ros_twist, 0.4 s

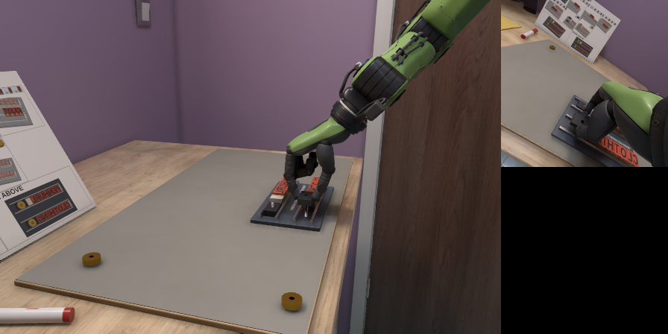R 324 -413 63, 5 2 -100, 55 -84 2, 10, tips 15 29 124, 16 62 125, 7 45 63, -11 44 55. Base. Camera 846 51 320, -62 -73 -29, -76 65 0

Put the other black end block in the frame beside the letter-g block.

twist: {linear: {x: 0.000, y: -0.001, z: -0.004}, angular: {x: 0.01, y: 0.01, z: -0.02}}
gripper: {position: 0.000}
thumb: {thumb_x: 0.000, thumb_y: 0.000, thumb_z: 0.000}
index: {index_x: 0.000, index_y: 0.000, index_z: 0.000}
middle: {middle_x: 0.000, middle_y: 0.000, middle_z: 0.000}
ring: {ring_x: 0.000, ring_y: 0.000, ring_z: 0.000}
cmd_vel: {linear: {x: 0.000, y: 0.000}, angular: {z: 0.000}}
